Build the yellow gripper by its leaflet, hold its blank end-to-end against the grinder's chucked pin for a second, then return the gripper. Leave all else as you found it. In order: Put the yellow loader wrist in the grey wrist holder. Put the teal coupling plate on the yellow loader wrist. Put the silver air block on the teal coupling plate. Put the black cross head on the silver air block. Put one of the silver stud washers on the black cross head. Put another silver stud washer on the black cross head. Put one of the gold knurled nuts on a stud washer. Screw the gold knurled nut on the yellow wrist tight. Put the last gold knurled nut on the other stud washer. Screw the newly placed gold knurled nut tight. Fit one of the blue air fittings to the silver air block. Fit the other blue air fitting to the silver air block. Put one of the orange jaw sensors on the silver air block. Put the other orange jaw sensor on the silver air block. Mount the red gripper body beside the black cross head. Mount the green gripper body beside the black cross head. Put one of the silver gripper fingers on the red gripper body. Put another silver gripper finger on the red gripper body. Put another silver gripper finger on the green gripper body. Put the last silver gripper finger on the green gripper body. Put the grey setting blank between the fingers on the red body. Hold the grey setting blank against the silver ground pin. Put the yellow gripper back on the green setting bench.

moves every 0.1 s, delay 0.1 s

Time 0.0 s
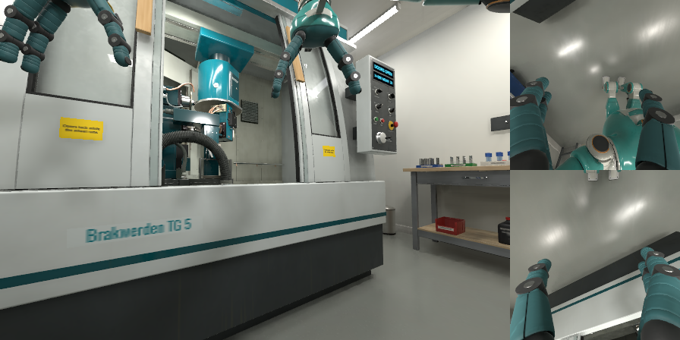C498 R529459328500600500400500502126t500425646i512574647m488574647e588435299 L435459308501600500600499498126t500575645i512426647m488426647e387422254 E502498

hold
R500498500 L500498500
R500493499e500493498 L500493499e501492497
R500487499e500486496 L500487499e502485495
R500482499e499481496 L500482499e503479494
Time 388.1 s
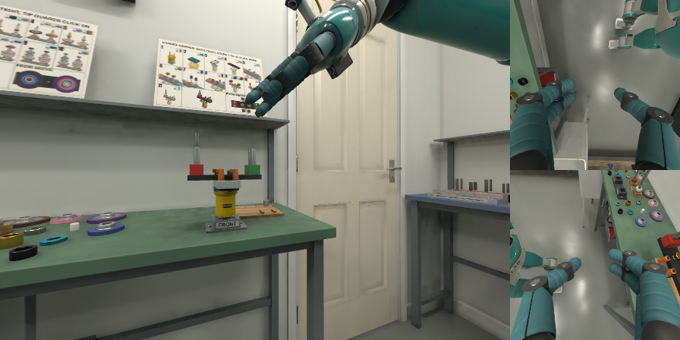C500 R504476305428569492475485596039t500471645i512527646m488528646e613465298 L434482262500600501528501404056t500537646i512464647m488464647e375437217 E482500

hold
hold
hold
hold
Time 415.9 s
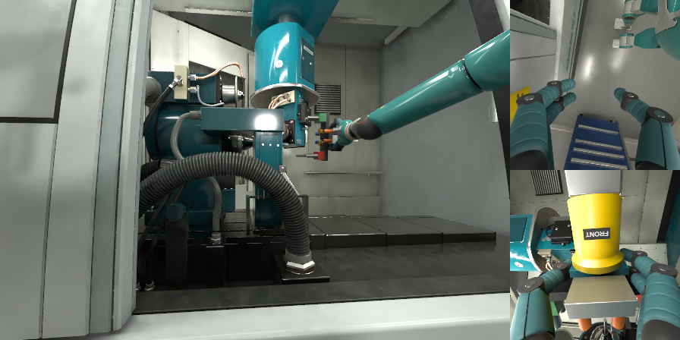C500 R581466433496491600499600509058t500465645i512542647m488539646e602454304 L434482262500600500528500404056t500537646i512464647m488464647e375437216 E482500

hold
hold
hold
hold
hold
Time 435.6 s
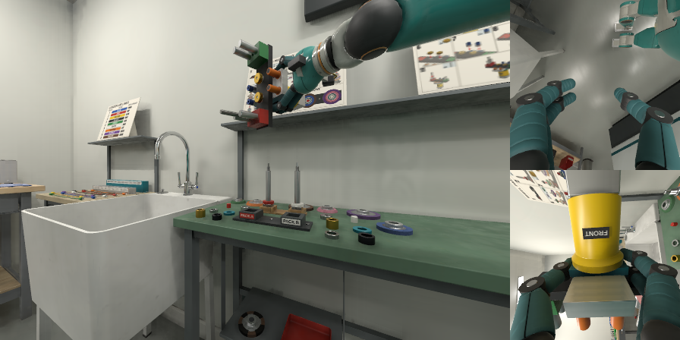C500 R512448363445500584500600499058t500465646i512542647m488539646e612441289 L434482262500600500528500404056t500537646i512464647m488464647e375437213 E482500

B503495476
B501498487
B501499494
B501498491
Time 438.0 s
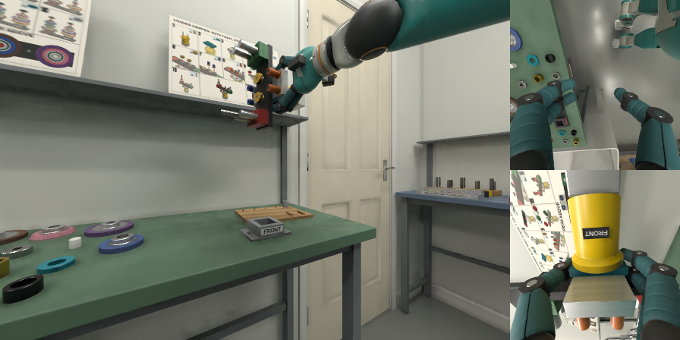C500 R512448363445500584500600499058t500465646i512542647m488539646e614441287 L434482262500600500528500404056t500537646i512464647m488464647e375437216 E482500

hold
hold
hold
hold
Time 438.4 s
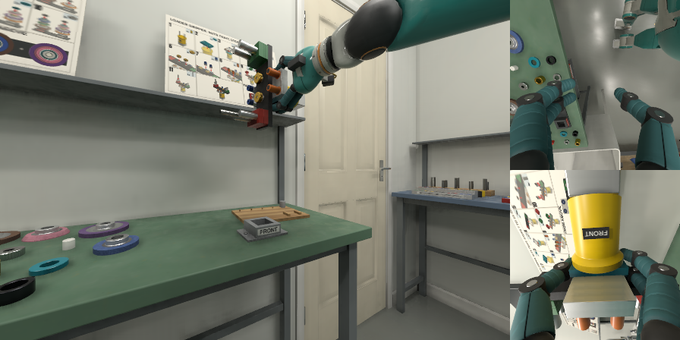C500 R512448362445500584500600499058t500465646i512542647m488539646e614441288 L434482262500600500528500404056t500537646i512464647m488464647e376437216 E482500

hold
hold
hold
R498500499498500502500t500525493m500468492
R495503499497500505500
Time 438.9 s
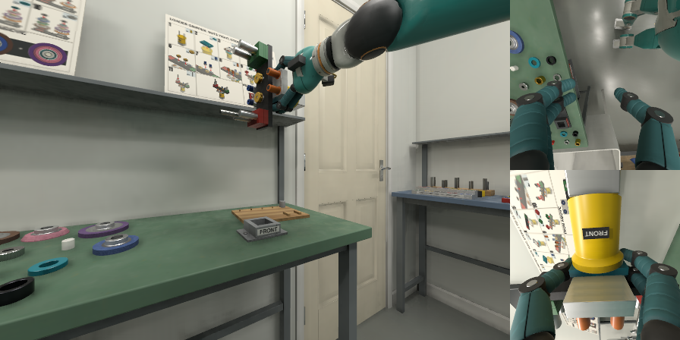C500 R512448363445501584500600499058t500465646i512542647m488539646e614441288 L434482262500600500528500404056t500537646i512464647m488464647e375437216 E482500

R490507499495500508500
R486510499493500511500
R482515499491501514500
R480517499490501516500
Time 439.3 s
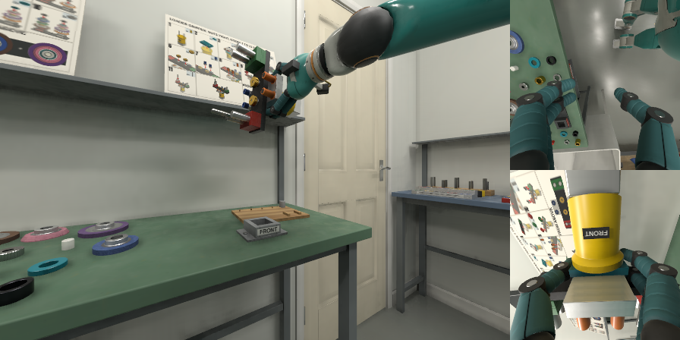C500 R508452363445501584490599492058t500465646i512542647m488539646e611441291 L434482262500600500528500404056t500537646i512464647m488464647e375437216 E482500

R479518499489500516500
R479518499489500516500
R479518498489500516500
R479518499489501517500e478506518
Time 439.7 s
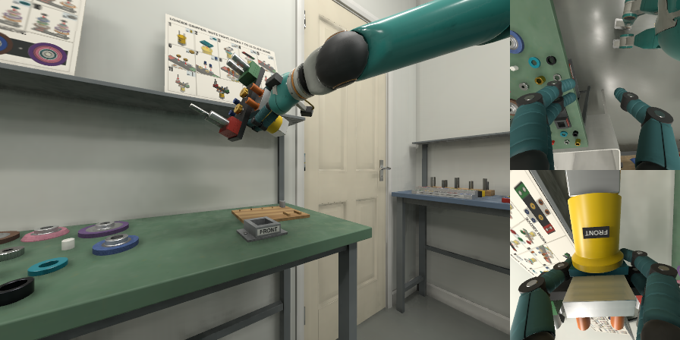C500 R500461363446502584468592477058t500465646i512542647m488539646e602442299 L434482262500600500528500404056t500537646i512464647m488464647e375437216 E482500

R479517499489501517500e477506517
R479518499489500517500
R479518499489500517500
R480518499489501516500
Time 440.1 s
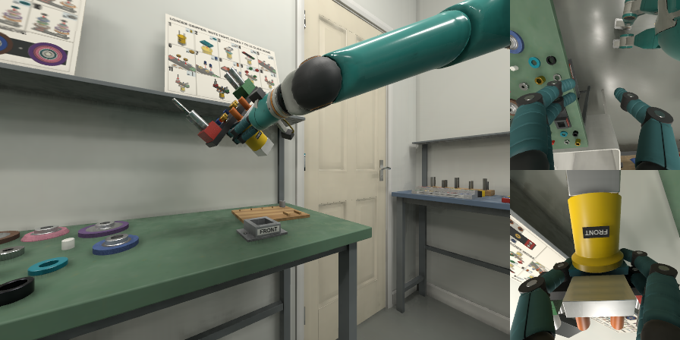C500 R491471363446502584447577464058t500465646i512542647m488539646e593446307 L434482262500600500528500404056t500537646i512464647m488464647e376437216 E482500

R479517498489500516500
R479517499489500516500
R480518499489500517500
R480518498489500517500e479521511
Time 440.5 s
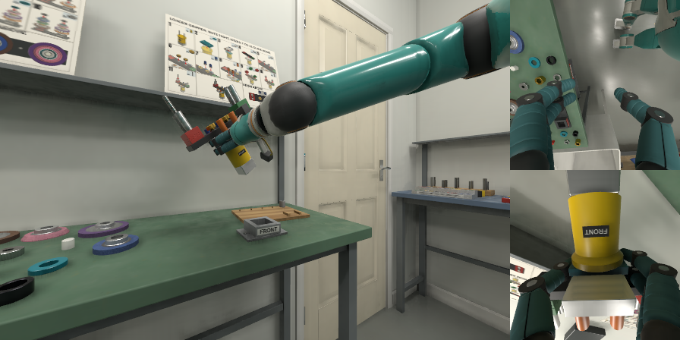C500 R482480363446504584431556453058t500465646i512541647m488538646e584454314 L434482262500600500528500404056t500537646i512464647m488464647e376437216 E482500

R480518498489501516500e479521510
R479517499490500516500t500527492i500470493m500470492e479520508
R480516499490500517500
R481518498489500516500
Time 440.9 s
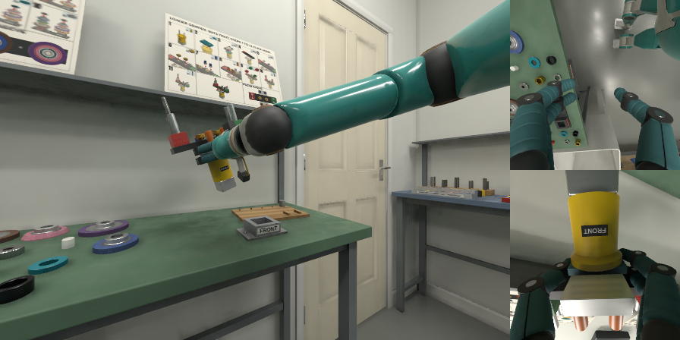C500 R473489363446504584420530447058t500463646i512540647m488537646e575463318 L434482262500600500528500404056t500537646i512464647m488464647e376437216 E482500

R484519498490500515500
R488514499492500513500
R491514499495500508500
R493515499497500505500t500530492i500473494m500473493
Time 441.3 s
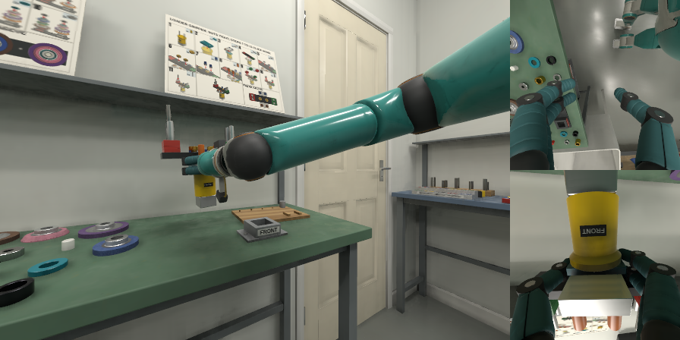C500 R466499363445505584416504445058t500462646i512539647m488536646e569475320 L434483262500600500528500404056t500537646i512464647m488464647e376437216 E482500

R495517498e492512501
R497517499e493509501
R498514499
R500509499
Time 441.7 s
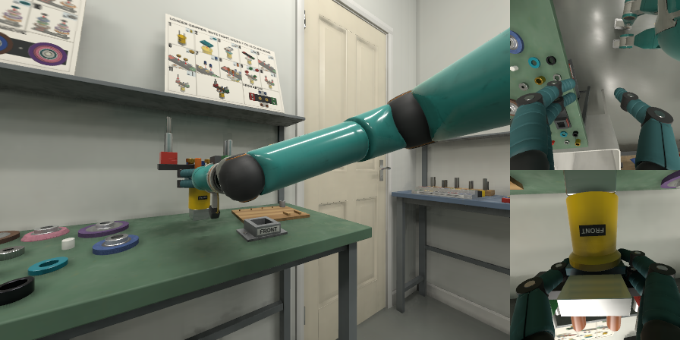C500 R463507363445505584416499445058t500462646i512539647m488535645e565480320 L434482262500600500528500404056t500537646i512464647m488464647e376437216 E482500

R500504498
hold
R500496499
hold
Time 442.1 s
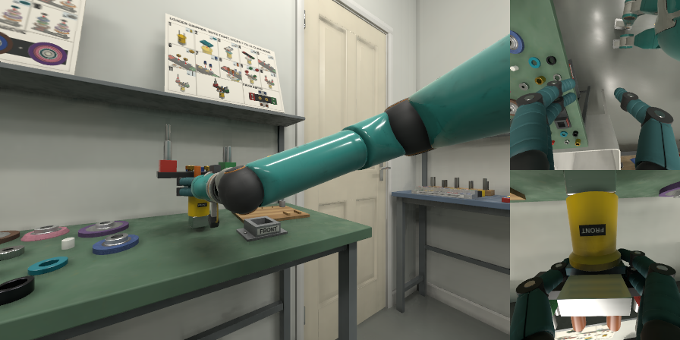C500 R463511363445505584416499445058t500462646i512539647m488535645e565483320 L434482262500600500528500404056t500537646i512464647m488464647e375437216 E482500

hold
hold
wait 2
R500497499500500499500
hold
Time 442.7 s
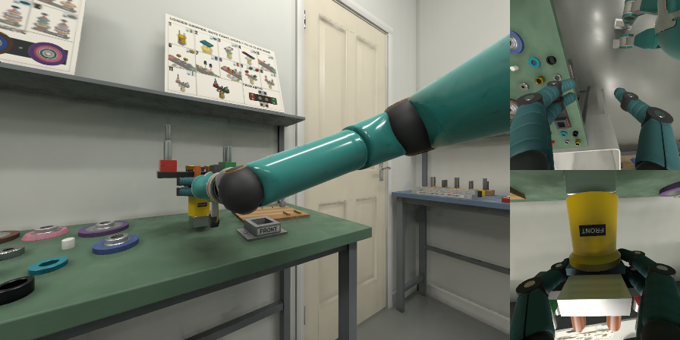C500 R463511363445505584416499445058t500462646i512539647m488535645e565483320 L434482262500600500528500404056t500537646i512464647m488464647e375437216 E482500

R499498499500501498500
R499499499499501498500
R499500498
R500501499
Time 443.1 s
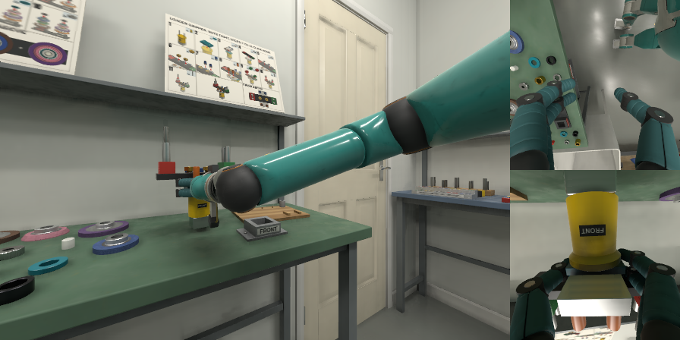C500 R463511363446507584416502446058t500462646i512539647m488535645e564482320 L434482262500600500528500404056t500537646i512464647m488464647e376437216 E482500

R500502499500500500500
R500501499
R500500499
R500501499
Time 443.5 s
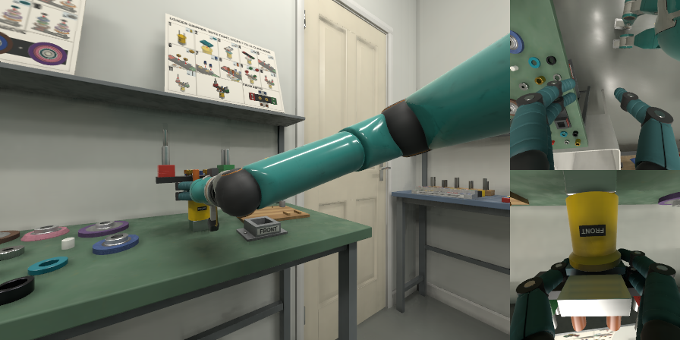C500 R463513363446507584416502446058t500462646i512539647m488535645e564483320 L434482262500600500528500404056t500537646i512464647m488464647e375437216 E482500

R500502499
R500497499
hold
hold
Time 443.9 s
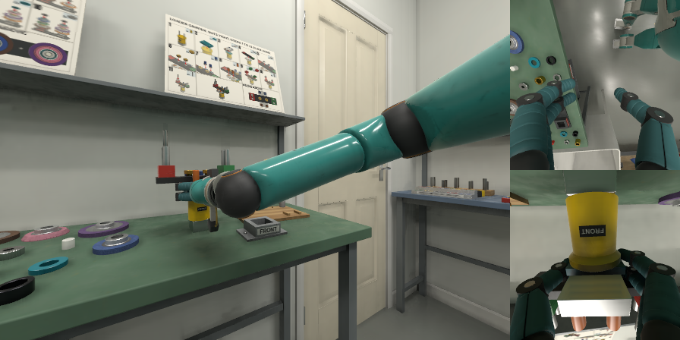C500 R463513363446507584416502446058t500462646i512539647m488535645e564484320 L434482262500600500528500404056t500537646i512464647m488464647e375437216 E482500

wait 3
R500499499t500528493i500476495m500477495
R500502499t500513498i500489498m500489498
R500503499t500499500i500501500m500500501
R500504499t500498500i500502500m500502500
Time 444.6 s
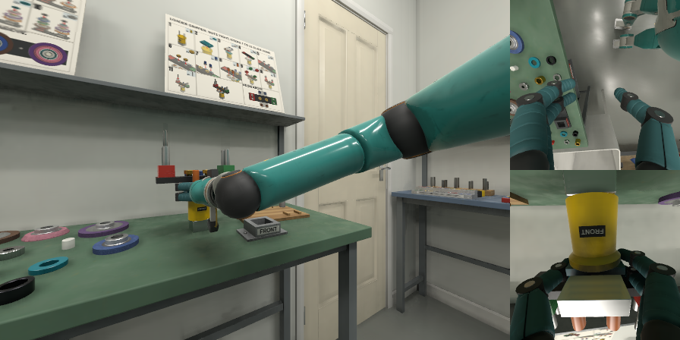C500 R462514363446506584416502446060t500460646i512539647m488535646e563484320 L434482262500600500528500404056t500537646i512464647m488464647e375437216 E482500

Rt500498500i500503500m500503500
R500504499t500498500i500504500m500504500
Rt500492500i500509500m500512500
R501502499t500488499i500510500m500516500
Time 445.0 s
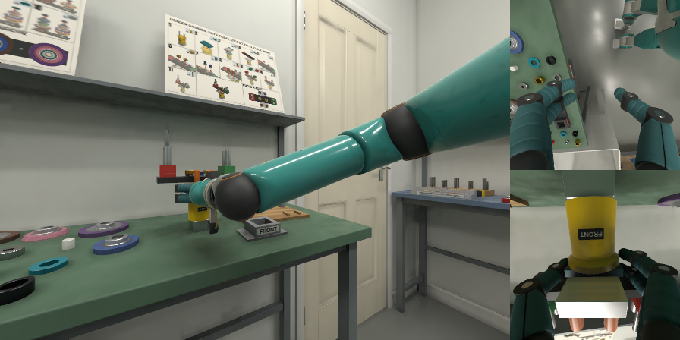C500 R462515363446507584416502446070t500455646i512544647m488541646e563485320 L434482262500600500528500404056t500537646i512464647m488464647e375437217 E482500

R503500496m500512500
R506500492t500496500m500505500
R509500487i500501500
R512499483t500502501
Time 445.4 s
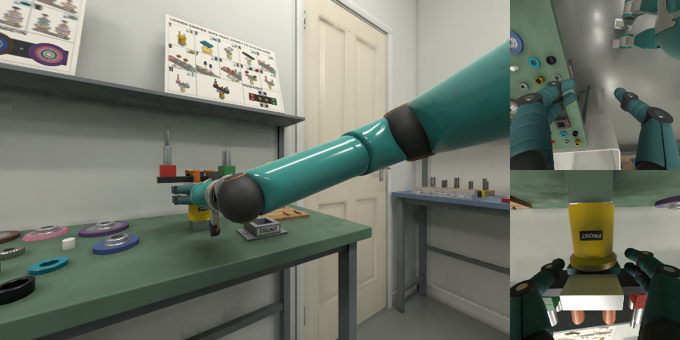C500 R464515360446507584416502446088t500446645i512551647m488552646e564485320 L434482262500600500528500404056t500537646i512464647m488464647e375437217 E482500

R513499481t500501500
R512499481e508497499
R513497481
R514493479
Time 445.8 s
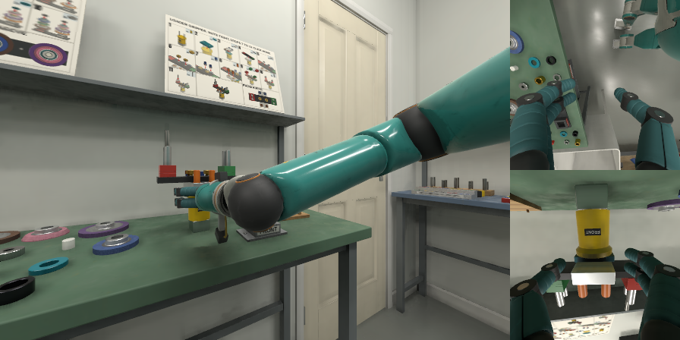C500 R470514351446507584416502446087t500448645i512551647m488552646e570485319 L434482262500600500528500404056t500537646i512464647m488464647e375437216 E482500

R517489475
R519483471
R518482471e510490499
R516485475e508490500
